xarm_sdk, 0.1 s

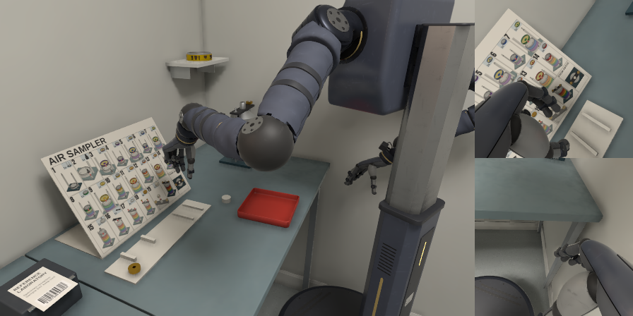R 150 -201 -13, -7 37 -93, 100 -3 -8, 96, tips 15 -12 123, 21 106 124, 4 106 125, -13 107 122, -28 104 102. L 366 438 163, 0 0 -100, -100 0 0, 41, tips 15 -19 124, 24 -75 125, 6 -75 125, -10 -40 66, -21 -39 60. Camera -404 827 572, 73 -56 -40, -61 -79 -1
right.set_servo_cartesian([149.9, -201.0, -12.7, -174.9, -21.6, 86.7])
right.set_gripper_position(850)
right.move_thumb(14.9, -12.1, 123.1)
right.move_index(21.1, 105.7, 124.2)
right.move_middle(4.0, 106.4, 125.3)
right.move_ring(-12.5, 106.7, 121.6)
right.move_little(-28.2, 104.4, 102.2)
left.set_servo_cartesian([366.1, 437.9, 162.8, 179.8, -0.2, -89.8])
left.set_gripper_position(365)
left.move_thumb(14.9, -18.9, 124.0)
left.move_index(23.9, -74.9, 125.1)
left.move_middle(6.2, -75.5, 124.9)
left.move_ring(-9.8, -39.9, 66.0)
left.move_little(-21.3, -38.6, 59.8)

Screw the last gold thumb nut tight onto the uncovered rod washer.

right.set_servo_cartesian([150.0, -201.2, -12.8, -174.9, -21.6, 86.7])
right.move_thumb(14.9, -12.0, 123.1)
right.move_index(21.1, 105.6, 124.3)
right.move_middle(3.9, 106.3, 125.3)
right.move_ring(-12.6, 106.7, 121.6)
left.set_servo_cartesian([337.6, 482.3, 144.8, 179.3, -0.1, -84.2])
left.set_gripper_position(363)
left.move_thumb(15.0, -18.7, 124.0)
left.move_middle(6.1, -75.5, 124.8)
left.move_ring(-9.8, -39.8, 65.9)
left.move_little(-20.8, -38.7, 59.0)
